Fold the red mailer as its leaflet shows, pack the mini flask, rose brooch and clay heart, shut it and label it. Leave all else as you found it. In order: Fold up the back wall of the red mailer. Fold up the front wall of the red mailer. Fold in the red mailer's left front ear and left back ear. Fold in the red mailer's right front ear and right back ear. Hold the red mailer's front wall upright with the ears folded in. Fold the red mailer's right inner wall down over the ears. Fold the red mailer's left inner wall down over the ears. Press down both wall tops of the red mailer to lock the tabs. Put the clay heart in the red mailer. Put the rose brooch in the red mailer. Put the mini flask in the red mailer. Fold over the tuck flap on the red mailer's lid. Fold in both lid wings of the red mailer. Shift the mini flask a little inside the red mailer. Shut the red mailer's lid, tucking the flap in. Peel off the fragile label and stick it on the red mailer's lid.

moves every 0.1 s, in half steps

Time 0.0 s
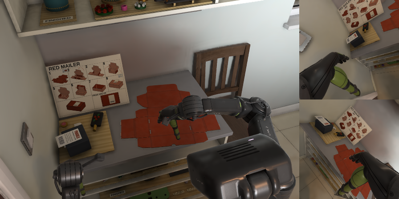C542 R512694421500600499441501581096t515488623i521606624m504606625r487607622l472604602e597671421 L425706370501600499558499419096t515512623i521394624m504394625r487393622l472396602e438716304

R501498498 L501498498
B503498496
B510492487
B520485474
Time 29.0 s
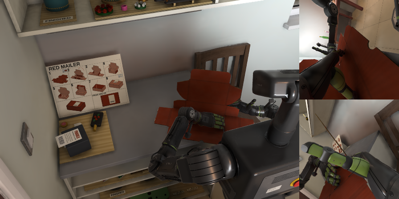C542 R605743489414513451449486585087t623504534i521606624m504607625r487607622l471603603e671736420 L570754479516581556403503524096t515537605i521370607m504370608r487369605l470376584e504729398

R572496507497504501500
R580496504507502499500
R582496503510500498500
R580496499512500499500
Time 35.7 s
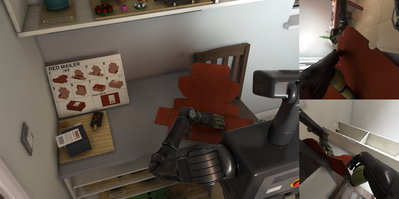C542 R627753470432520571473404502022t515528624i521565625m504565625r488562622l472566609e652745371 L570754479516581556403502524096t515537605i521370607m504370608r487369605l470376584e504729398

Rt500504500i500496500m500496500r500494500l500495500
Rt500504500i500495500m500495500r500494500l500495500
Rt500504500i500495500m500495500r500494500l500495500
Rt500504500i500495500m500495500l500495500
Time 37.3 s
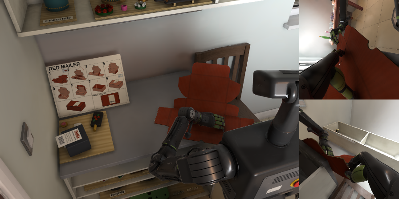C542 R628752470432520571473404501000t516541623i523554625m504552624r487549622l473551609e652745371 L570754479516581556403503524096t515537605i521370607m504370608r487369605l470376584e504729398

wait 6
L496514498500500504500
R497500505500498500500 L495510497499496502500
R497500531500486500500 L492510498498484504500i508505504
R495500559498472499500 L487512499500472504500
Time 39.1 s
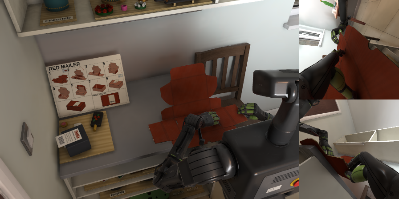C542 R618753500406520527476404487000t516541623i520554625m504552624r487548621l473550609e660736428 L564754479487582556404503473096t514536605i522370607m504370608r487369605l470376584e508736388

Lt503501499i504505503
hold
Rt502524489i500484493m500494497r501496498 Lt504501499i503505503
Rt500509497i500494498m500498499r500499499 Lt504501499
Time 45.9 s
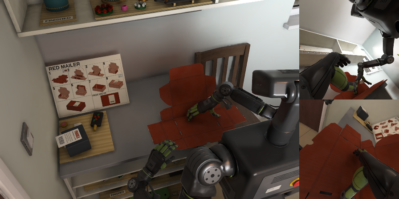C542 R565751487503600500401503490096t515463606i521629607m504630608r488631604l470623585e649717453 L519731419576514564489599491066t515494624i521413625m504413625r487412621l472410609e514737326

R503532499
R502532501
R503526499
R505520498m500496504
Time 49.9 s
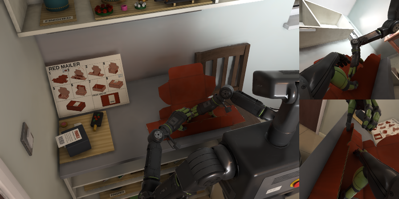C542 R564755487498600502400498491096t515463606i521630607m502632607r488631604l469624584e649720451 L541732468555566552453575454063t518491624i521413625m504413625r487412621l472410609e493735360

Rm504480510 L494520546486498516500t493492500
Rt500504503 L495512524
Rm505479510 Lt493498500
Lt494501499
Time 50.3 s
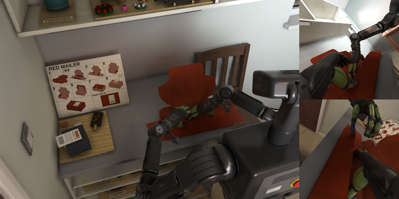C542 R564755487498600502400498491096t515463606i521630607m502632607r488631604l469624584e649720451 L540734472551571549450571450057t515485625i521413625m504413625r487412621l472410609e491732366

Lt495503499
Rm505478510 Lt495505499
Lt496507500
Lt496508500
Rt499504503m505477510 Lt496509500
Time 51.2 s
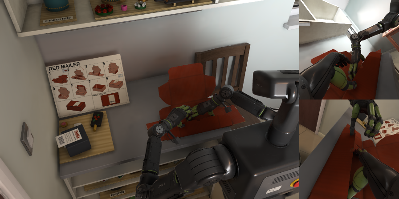C542 R564755488498600502400498492096t515463605i521629607m503632607r488631604l469624584e649720451 L540733472551570550450571451064t513492625i521413625m504413625r487412621l472410609e491732366

L501502489503502497500t499519498i500489500m500489500r500489500l500491497
L503492464513502486500t499521498i500488500m500488500l500491496
Rt499505504m505476510 L506486439521500479500t499520497
Rm505476510 L508490420521500479500t499511497r500497500
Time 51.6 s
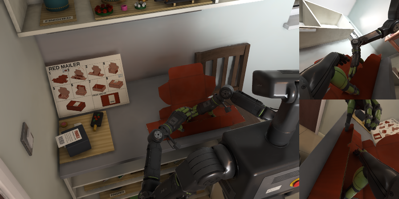C542 R563755488498600502400498492096t515463605i521629607m504631608r488631604l469624584e649720451 L541731465557561555456579457095t514512623i521402626m504402625r487402622l472402605e495736358

L503496418511500481500t500504499l500500501e535510410
Rm505476510 L490498427492496483500t501494502
Rm504476510 L474498446477490483500t502490503l499500500
L461500471464488477500t502490503l500499500
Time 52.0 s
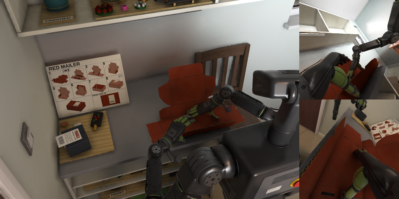C542 R563755487498600502400498492096t515463605i521629607m505631608r488631604l469624584e649720451 L539729449562555556469583453095t514511623i521401626m504401625r487401622l472403606e497734339

R511530494 L454500490460486473500t501494501
L452498495458486472500
L452498495458486472500
Rm503476509 L451500497458484472500e439438485
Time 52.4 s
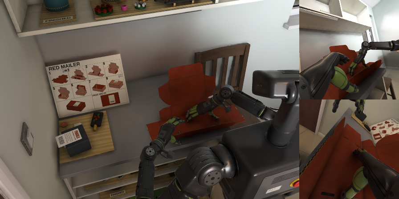C542 R563755487497600502400498492096t515463606i521629607m505631608r488631604l469624584e650720451 L528729446568557545492567427089t515505624i521401626m504401625r487401622l472401605e487725334

L451502497457484474500e439432489
R511530494498496486500 L451504497457486474500e443430494
L451510502457484474500e452434500
L450520503458484472500e460442506
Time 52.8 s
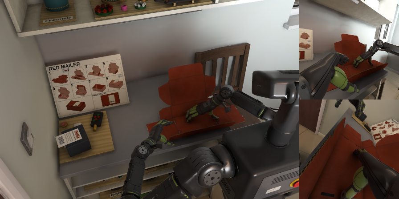C542 R563755487498600502400498491096t514463606i521629607m504630608r488631604l469624584e649720451 L517731445575556535513539409089t515505624i521401626m504401625r487401622l472401605e474710333

L449526505460486473500e466450513
L450528508461486475500e470458517
L461522508469488481500e480470515
Rt501504503 L482510505484494491500e492488507
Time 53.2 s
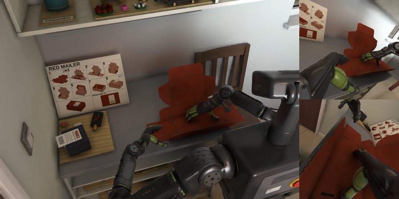C542 R563755487498600502400498491096t514463606i521629607m504630608r488631604l469624584e650720451 L507736446582550528527509404089t515505624i521401626m504401625r487401622l472401605e468701336

L497502501
Rm503478509
Rm503478510
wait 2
L504500502
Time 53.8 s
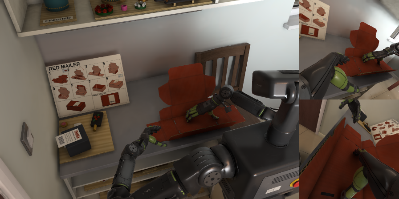C542 R563755487497600502400498491096t515464606i521629607m504630608r488631604l469624584e650720451 L506737446582550528528507404089t515505624i521401626m504401625r487401622l472401605e468701336

hold
Rm503478509
hold
Rm503479509
Rt500503503 L504502502
L516518508500502500500
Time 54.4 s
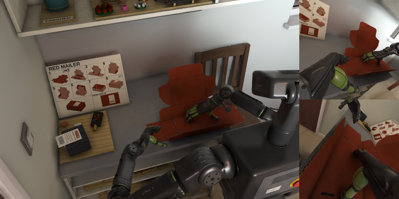C542 R563755487497600502400498491096t515464606i521629607m504630608r488631604l469624584e650720451 L506737446582550528528507404089t515505624i521401626m504401625r487401622l472401605e468701336

L534534513
L551530519500502500500
L560516523
L548508535
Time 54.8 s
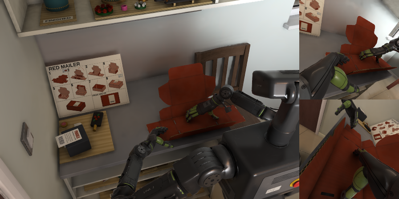C542 R563755487497600502400498491096t515463606i521629607m504630608r488631604l469624584e650720451 L517743449583549526526507404089t515505624i521401626m504401625r487401622l472401605e470706341

L526504549
Rm503480509 L503502561
L490500566
L482498567
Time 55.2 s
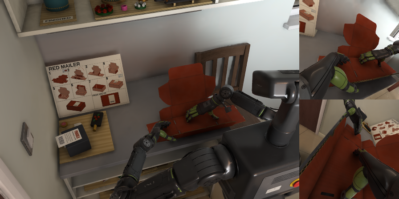C542 R563755487498600502400498491096t515463606i521629607m504630608r488631604l469624584e650720451 L519744462583549526526507404089t515505624i521401626m504401625r487401622l472401605e471712353

Rt501503503 L482498569
L496500562e508512554
L512500552t500497501e505504546
L530498531e505502531
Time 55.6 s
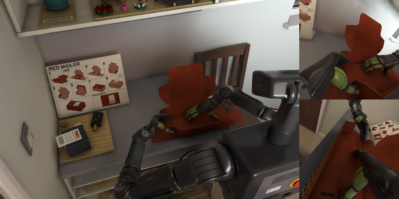C542 R563755487498600502400498491096t515463606i521629607m504630608r488631604l469624584e650720451 L518744475583549526526507404091t515507624i521401626m504401625r487401622l472401605e473715365

L543498511t500496501e502500514
L548500505
Rm503481509 L546500506
L543500507t501499500
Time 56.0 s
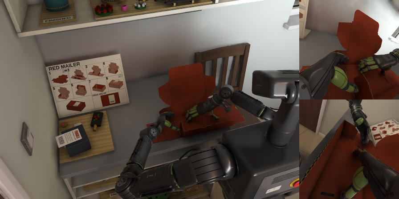C542 R563755487498600502400498491096t515463606i521629607m504630608r488631604l469624584e649720451 L527743477583550526526507404088t514504625i521401626m504401625r487401622l472401605e474716368

Rt500504502 L540500505
L511498501
L477498492t502500500
L444498483t501501500
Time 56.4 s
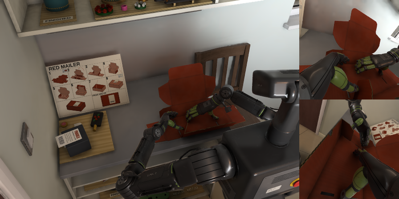C542 R563755488497600502400498491096t515464606i521629607m504630608r488631604l469624584e649720451 L529743477583550526526507404086t515503625i521401626m504401625r487401622l472401605e474715368

Rt499503502 L425496481t501502500
Rt499502502 L418494497t500502500
Rm502481508 L419494518t499501500
L422494535
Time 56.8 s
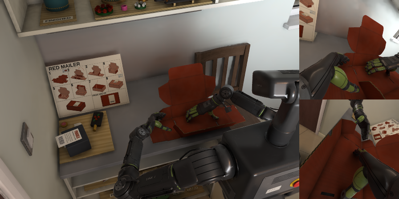C542 R563755487497600502400498491096t515464606i521629607m504630608r488631604l469624584e650720451 L511742476583550526526507404089t516505625i521401626m504401625r487401622l472401605e473715365

L428494546
Rt500502502m503482508 L440496563
L458498573
L501504560
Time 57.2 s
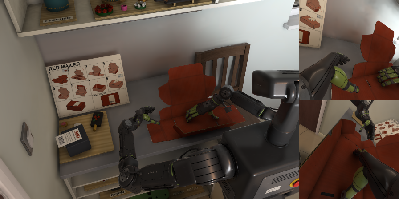C542 R563755487497600502400498491096t515463606i521629607m504630608r488631604l469624584e650720451 L498742489583549526526507404089t515505625i521401626m504401625r487401622l472401605e477716379

L542508537
L560508512e504504502
L559504492
L543504465
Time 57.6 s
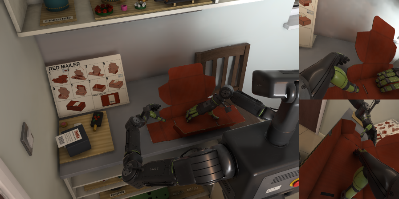C542 R563755487497600502400498491096t515463606i521629607m504630608r488631604l469624584e649720451 L509743493583550526526507404089t515505625i521401625m504401625r487401622l472401605e479717382

Rm502483509 L528500445
L522498433
L520498432
L526500435
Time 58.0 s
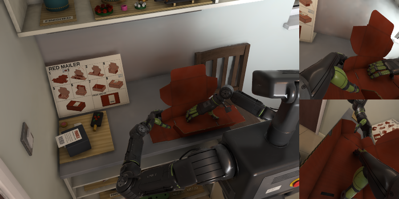C542 R563755487497600502400498491096t515463606i521629607m504630608r488631604l469624584e650720451 L514743479583550526526507404089t515505625i521400625m504401625r487401622l472401605e474716368

L530500445i500502500
L536500475
L544498505i500504501
L548498520
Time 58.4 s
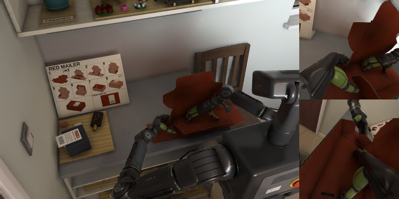C542 R563755487498600502400498491096t515463606i521629607m504630608r488631604l469624584e650720451 L521743472583550527527507404089t515505625i521401625m504401625r487401622l472401605e472714363

L546500524e501498531
L544500520e502498529
Rt501502502m502483508 L541500517i500502500
L541500517
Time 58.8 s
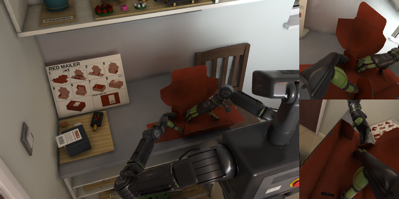C542 R563755487498600502400498491096t515463606i521629607m504630608r488631604l469624584e650720451 L530743476583550526526507404088t514505624i521403626m504401625r487401622l472401605e473714369

Rm502484508 L539500516t501499500
L524500511t502500500i501500500
Li501499500
Li500498500
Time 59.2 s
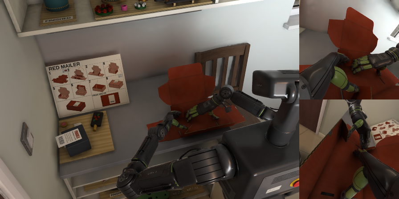C542 R563755487498600502400498490096t515463606i521629607m504630608r488631604l469624584e649720451 L535743478583550526526507404087t515504625i521403625m504401625r487401622l472401605e475716372

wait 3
L502500501
hold
Lt500501499m500500501
hold
